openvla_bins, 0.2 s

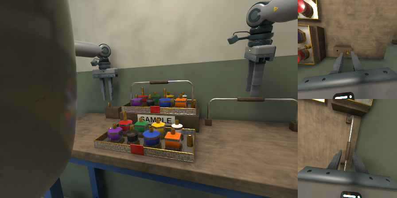R 400 -33 540, 12 93 35, 32 -37 87, 46. L -234 -5 806, 6 98 20, -99 3 16, 30. Camera 256, -6 -98 -20

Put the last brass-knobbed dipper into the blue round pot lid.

128 128 128 128 128 128 91 129 136 129 128 128 128 61
